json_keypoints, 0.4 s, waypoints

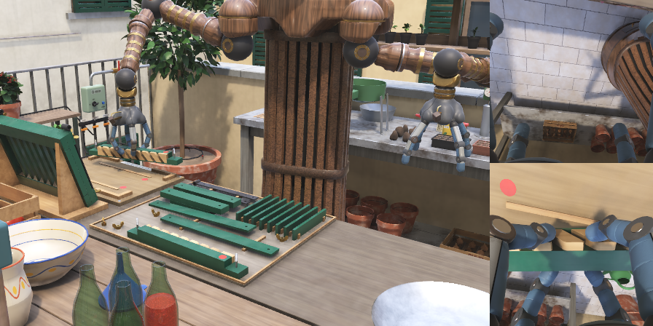R 311 -604 106, 0 2 -100, -73 -68 -1, 62, tips 0 -40 178, 39 -2 178, -2 41 178, -42 2 178. L 395 549 245, 0 0 -100, 63 -77 0, 195, tips 0 110 179, 110 0 179, 0 -110 179, -110 0 179. Base. Camera 2086 582 728, -89 -35 -31, -37 93 1
{"right": {"points": [311.2, -606.9, 226.2, 341.1, -576.6, 106.8, 281.0, -632.0, 105.6], "thumb": [0.0, -39.8, 178.4], "index": [38.7, -1.5, 177.8], "middle": [-1.9, 41.4, 177.5], "ring": [-41.6, 1.9, 178.0]}, "left": {"points": [395.8, 548.4, 364.7, 463.7, 465.6, 244.2, 327.1, 632.1, 245.2], "thumb": [0.0, 109.7, 178.8], "index": [109.8, 0.0, 178.8], "middle": [0.0, -109.7, 178.8], "ring": [-109.8, 0.0, 178.8]}, "base": [0.0, 0.0, 0.000]}

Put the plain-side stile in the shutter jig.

{"right": {"points": [289.1, -646.5, 202.2, 318.0, -626.4, 82.8, 260.9, -660.7, 81.8], "thumb": [-1.0, -31.8, 175.3], "index": [28.4, 7.4, 173.7], "middle": [7.9, 30.4, 173.5], "ring": [-28.6, -7.3, 173.0]}, "left": {"points": [395.7, 548.0, 364.5, 463.6, 464.9, 244.1, 327.0, 631.5, 244.9]}, "base": [0.1, 0.0, 0.000]}
